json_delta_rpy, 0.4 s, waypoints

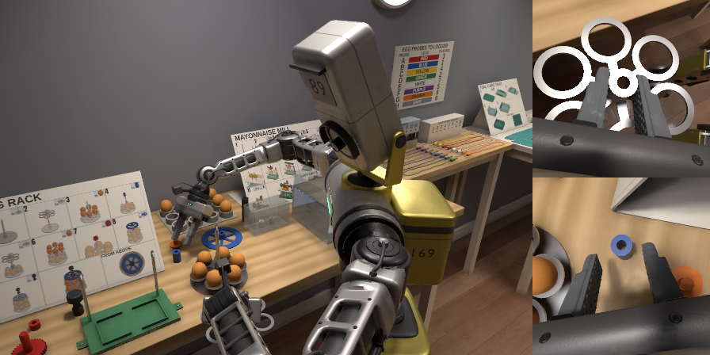R 519 -251 946, 32 53 -78, 86 -51 0, 40. L 304 92 988, 3 -72 -70, -100 -3 0, 23. Base. Camera 198 770 1617, 6 -91 -41, -100 -7 0

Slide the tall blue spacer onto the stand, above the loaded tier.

{"right": {"position": {"x": 11.4, "y": 20.4, "z": -44.4}, "rotation": {"roll": -0.1, "pitch": 0.0, "yaw": 0.1}}, "left": {"position": {"x": 0.0, "y": 0.0, "z": 0.3}, "grip": 0.00}}
